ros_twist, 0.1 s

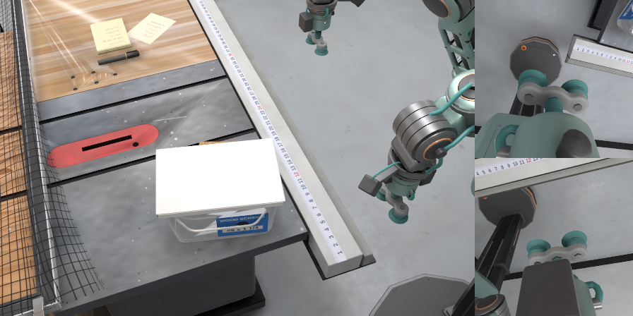R 359 -522 393, 0 0 -100, 4 -100 0, 40. L 460 -19 436, 2 -5 -100, 0 -100 5, 40. Camera 854 373 1148, -19 -62 -76, -94 33 -3

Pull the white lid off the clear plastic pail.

right_twist: {linear: {x: 0.131, y: 0.127, z: -0.095}, angular: {x: 0.01, y: 0.00, z: 0.55}}
right_gripper: {position: 0.040}
left_twist: {linear: {x: 0.030, y: -0.036, z: -0.110}, angular: {x: -0.61, y: -0.20, z: 0.08}}
left_gripper: {position: 0.040}
